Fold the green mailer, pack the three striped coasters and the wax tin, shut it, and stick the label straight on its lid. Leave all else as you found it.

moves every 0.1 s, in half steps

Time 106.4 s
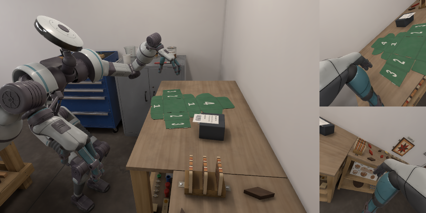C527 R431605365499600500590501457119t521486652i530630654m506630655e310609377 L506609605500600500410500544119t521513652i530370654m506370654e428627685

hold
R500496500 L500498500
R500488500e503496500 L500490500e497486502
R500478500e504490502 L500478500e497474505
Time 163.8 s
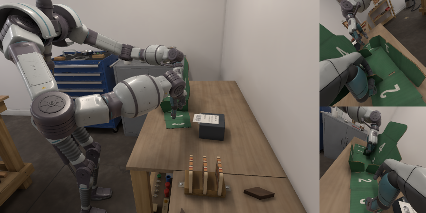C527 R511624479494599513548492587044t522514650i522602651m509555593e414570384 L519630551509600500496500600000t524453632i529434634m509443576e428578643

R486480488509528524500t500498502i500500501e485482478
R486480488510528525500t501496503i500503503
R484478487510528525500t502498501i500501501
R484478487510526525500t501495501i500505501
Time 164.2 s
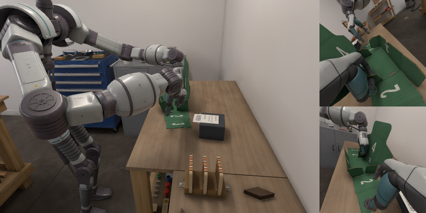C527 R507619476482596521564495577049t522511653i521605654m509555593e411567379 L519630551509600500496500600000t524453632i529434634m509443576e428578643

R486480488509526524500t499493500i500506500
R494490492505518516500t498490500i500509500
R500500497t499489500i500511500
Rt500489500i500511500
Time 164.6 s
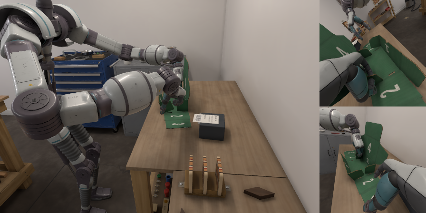C527 R504616475475593527573500568066t521499653i521617655m509555593e408565377 L519630551509600500496500600000t524453632i529434634m509443576e428578643

R506504501t500491500i500509500
Rt500495500
Rt500495500i501506499m500500503
Rt500486495i503516493m499511522
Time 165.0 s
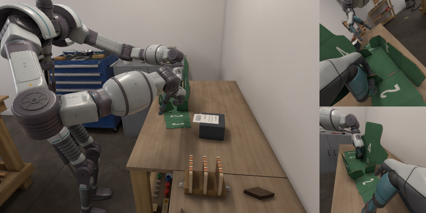C527 R504615475475593527573500568079t521490653i522626654m508555595e408565377 L519630551509600500496500600000t524453632i529434634m509443576e428578643

Rt500474488i506528484m497547545
Rt503469480i505529480m500589539
Rt502476482i501518483m504590519
Rt498487488m498564495
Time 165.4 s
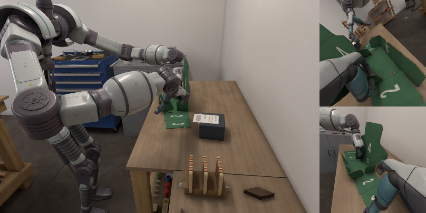C527 R504615475475593527573500568119t524458634i529657634m509643639e408565377 L519630551509600500496500600000t524453632i529434634m509443576e428578643

Rt497495494i502504495m498527491
Rt498499497m497511494
Rt500501499i500499500m498502499
R504508505507510502500t500501501
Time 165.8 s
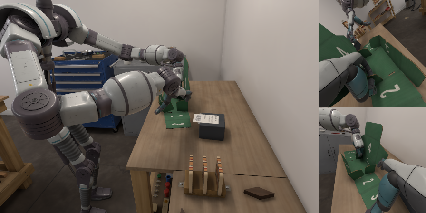C527 R504615475475593528574500568119t521457631i530659631m506659632e408565377 L519630551509600500496500600000t524453632i529434634m509443576e428578643

R503512508517522505500t501503503i500497503m500497502
R501516507522530505500i500499502m500499502
R499516508523532507500t500502501i500499500m500499500
R499518511523532507500t500508505i500495502m500497501
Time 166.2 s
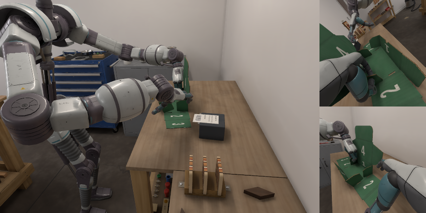C527 R503617477478587544585495553119t521459633i530657633m506657634e401567374 L519630551509600500496500600000t524453632i529434634m509443576e428578643

R500518510522532505500t500501500i500497502m500498502
R497518510524532504500t500503504i500498503m500497504
R497516510524532504500t500501504i500500502m500498504
R497518510522532505500t500503504i500498503m500496504
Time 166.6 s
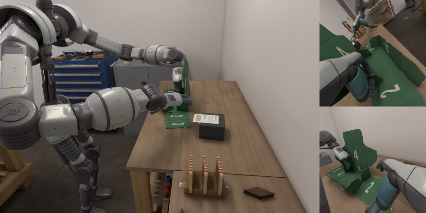C527 R502619480489577563596491528119t521463638i530654636m506654638e393569371 L519630551509600500496500600000t524453632i529434634m509443576e428578643

R499518511522532505500t500504503i500496504m500495504
R498518514522532505500t500504502i500495504m500495504
R498518514522532505500i500495505m500496504
R497518515523532507500i500495504m500496503
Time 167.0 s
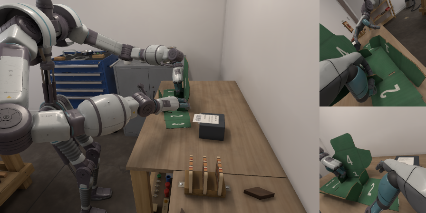C527 R501622483503565576600492503119t521468640i530649641m506648643e386572370 L519630551509600500496500600000t524453632i529434634m509443576e428578643

R498520517523532507500t500501501i500496504m500496503
R498520520522532505500i500496503m500496503
R500522523522534505500t500501501i500496503m500497503
R506526536521532504500m500498502
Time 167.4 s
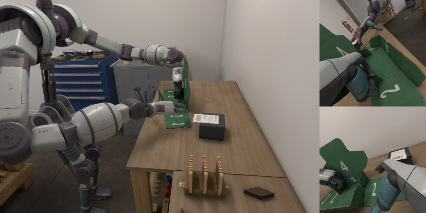C527 R501624488519552583598497480119t521469642i529643645m506644646e374591379 L519630551509600500496500600000t524453632i529434634m509443576e428578643

R514532553518526503500t500503502
R523534564511516504500t500504502m500499500
R530534563i500496501m500497500
R540524550500498500500t500501501i501500500m500499500
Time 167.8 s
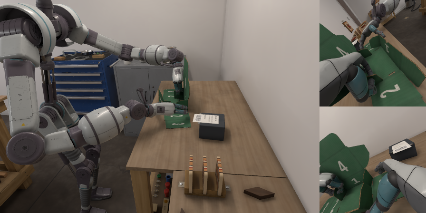C527 R505629500526547584596500471119t521473644i529640647m506642647e369612398 L519630551509600500496500600000t524453632i529434634m509443576e428578643

R546518535500490500500
R544510524500480500500t500501500m500501500
R537506521498472501500t500501500m500501500
R527504517498472501500
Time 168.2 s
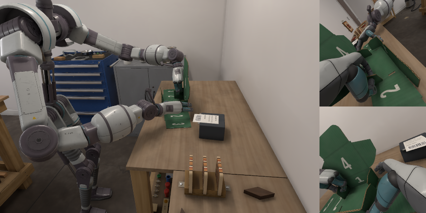C527 R511630506513547587599499486119t521473644i530642646m506642647e385604394 L519630551509600500496500600000t524453632i529434634m509443576e428578643

R518504516500472503500t501501501e582418458
R511504517500474503500e573424470
R510502510500482500500e555442479
Rt500501500
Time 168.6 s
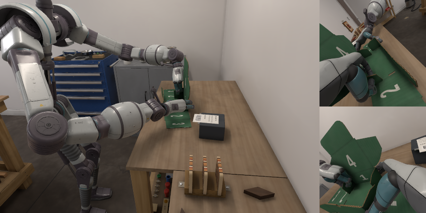C527 R512630508500547588600499500119t522473645i530642646m506643647e400589388 L519630551509600500496500600000t524453632i529434634m509443576e428578643

hold
hold
hold
hold
R504504499i500497502m500498502
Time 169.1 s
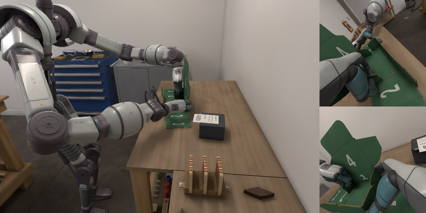C527 R512630508500547588600499500119t522474644i530642646m506643647e400588387 L519630551509600500496500600000t524453632i529434634m509443576e428578643

R502502496t500499500i500494504m500494504
Ri500491505m500491506
Ri500497502m500489506
Rt500504502i500496501m500500499
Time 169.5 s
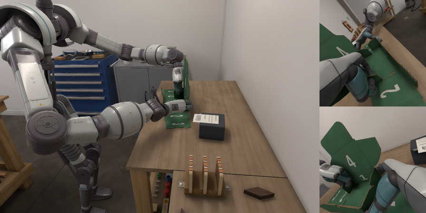C527 R512630507500547588600499500119t521473644i530639649m506635652e400588387 L519630551509600500496500600000t524453632i529434634m509443576e428578643

Rt500513505i499491503m500500498
Rt500521506i499486504m500497498
Rt500520505i499485504m500495500
Rt500520505i500483505m500493501
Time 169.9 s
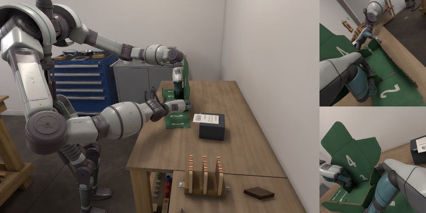C527 R512630507500547588600500501119t521481647i530636649m506635650e400587387 L519630551509600500496500600000t524453632i529434634m509443576e428578643

R504506502t500518505m500493502
hold
hold
L498544504t502488495i501510495
L498542504t501496498i501504498m500500501
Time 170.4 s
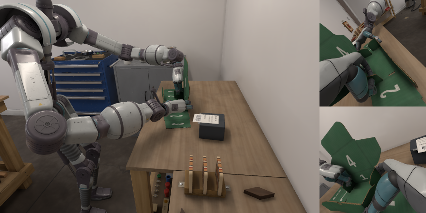C527 R511630507499547588600500501119t521481648i530636649m506635651e400587386 L519630551509600500496500600000t524453632i529434634m509443576e428578643

L500540503t500501500i501500500
L498536504m500500501
L498530504i500498501
Rt499516503 L497522505i499499500
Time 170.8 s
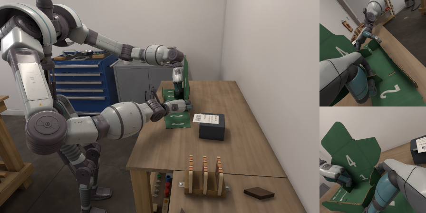C527 R511630507499547588600500501119t522481648i530636649m506635651e400587386 L519631551509600501496500600000t523455632i529434633m509443575e428578643

L495510507500502503500t500501500i499496500m500501503
L492494506500502500500t501501500i500498500
L491482505499502498500t501505501i500495501m500501504
L491472502499502498500t500502501i499496501m500501508
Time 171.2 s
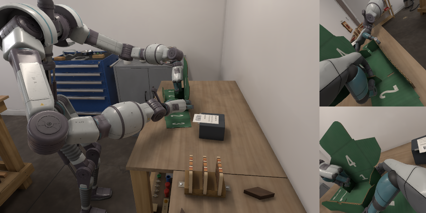C527 R512630508499547588600500501119t522481648i530636649m506635651e400587386 L518628552510600501497499600000t524457632i529431634m509444578e427577645

L490470503499502498500t500505501i498493501
L488470504500502497500t500501501i499497501m500500507
L485474510500502497500t500505501i499495501m500500507
L477476513499502496500t500502500i499498500m500500507
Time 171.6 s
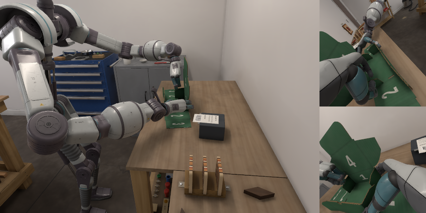C527 R512630507500547588600500501119t522481648i530636649m506635651e400587387 L516621553512599501499499600005t524461633i527425635m509445587e426575648

L464482526499502496500t500505500i499495500m500501506
Rt498514503i500482506m499492502 L451484534501502494500t501502500i500499500e455486553
L441486545499500493500t500505500i499496500e445482562
L438486547499500493500t500503500
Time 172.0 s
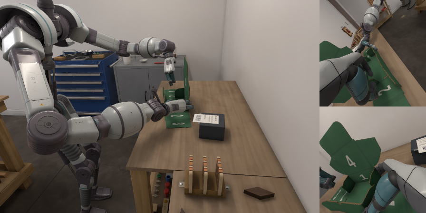C527 R512630507500547588600500501119t522481648i530637649m506635651e400587387 L509616559517599501499499600010t524464633i526422635m509446592e418572659

L436488548499500493500t500506500i499494500
L436486545499500493500t500502500i500498500
L436486545499500493500t500505500i499495500
L438488547499502493500t500503500i500498500
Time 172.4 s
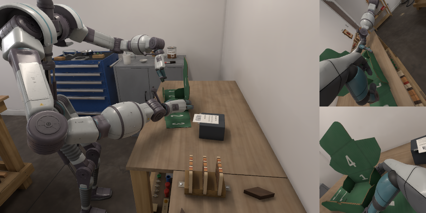C527 R512630507500547588600500500119t522481648i530637650m506635651e400587387 L494612570524597501499500600018t524469633i526417635m509446593e403567672

L439496546499502493500t500506500i499494500
L446510541499500493500t500502500i500498500
L467548526t500505501i499495500
Rt498513502m500492501 L487584510t500502500i500498500
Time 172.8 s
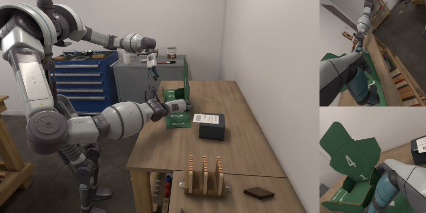C527 R512630507500547588600500501119t522481648i530637650m506635651e400587387 L484614578530596500499500600025t524474633i525412635m509446593e390562680

L503596500t499505505i499495501
L510578500t497507511i498493507
L507544499t497510515i498493510
Lt499508514i498489516
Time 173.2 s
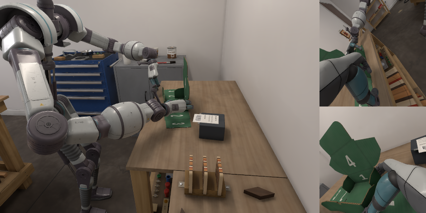C527 R512630507500547588600500501119t523481648i531637650m507635651e400588387 L485629578529596500499500600037t521482644i523404642m509446593e389569678

L500502500502500499500t502510509i498489512
Lt502510504i500492507e504494502
Lt502513502i500490502
Lt502511501i500491501
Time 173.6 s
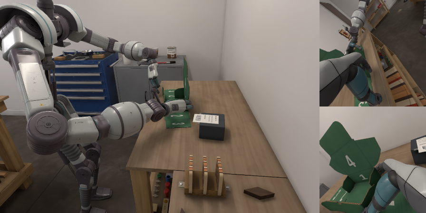C527 R512630507500547588600500500119t523481648i531637650m507635651e400588387 L485630578529596501499499600056t523495653i522391654m509446593e389568678

Lt502507500
Rt496512503i499480506m499491502 Lt498501500
L500500500
L497498500t497499500
